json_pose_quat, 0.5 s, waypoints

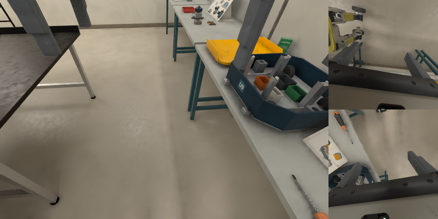R 304 -159 397, 0 0 -100, 0 100 0, 110. L 382 151 405, 0 0 -100, 100 0 0, 110. Base. Head 0 45. Camera 124 0 486, 71 0 -71, 0 -100 0
{"right": {"position": [0.304, -0.159, 0.397], "rotation": [0.001, 0.000, -1.000, -0.001], "gripper": 0.110}, "left": {"position": [0.382, 0.151, 0.405], "rotation": [0.001, 0.707, 0.707, -0.001], "gripper": 0.110}, "base": [0.000, 0.000, 0.000], "head": [-0.002, 0.784]}

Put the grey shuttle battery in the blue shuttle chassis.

{"right": {"position": [0.302, -0.159, 0.397], "rotation": [0.000, 0.000, -1.000, -0.001]}, "left": {"position": [0.380, 0.151, 0.406], "rotation": [0.002, 0.707, 0.707, 0.000]}, "base": [0.029, -0.001, -0.043], "head": [-0.001, 0.782]}
